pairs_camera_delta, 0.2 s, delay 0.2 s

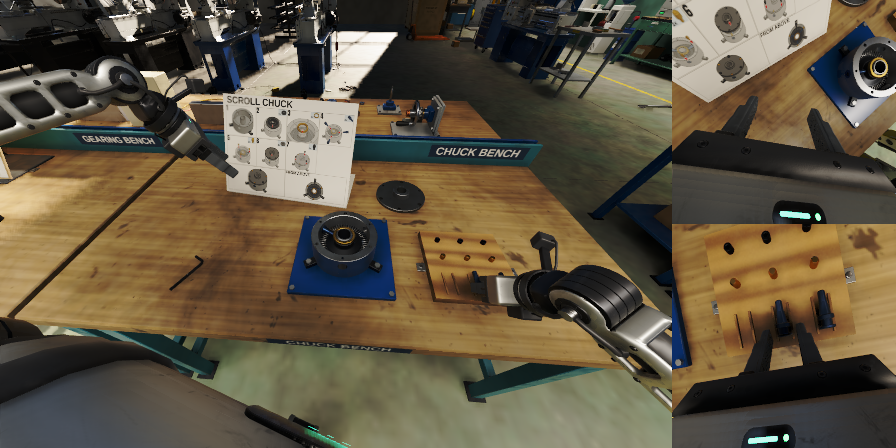R 322 138 479, 3 23 97, 100 4 -4, 34. L -255 -141 522, 42 38 83, 56 61 -56, 70. Base. Head 19 47. Camera 494, 0 -68 -73

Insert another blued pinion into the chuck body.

R: position x=-1 y=+5 z=+6 | base forward=+0 left=+0 turn_left=+0.0 | head pan=+0.0 tilt=-0.1
